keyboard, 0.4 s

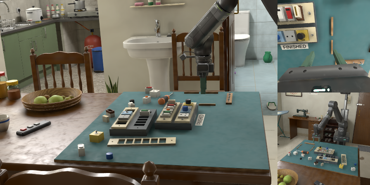R 254 471 1715, -1 100 0, 21 0 98, 64. Base. Camera 573, -2 26 96, 100 7 0

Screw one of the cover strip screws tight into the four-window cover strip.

> d90 f12 w39 q24
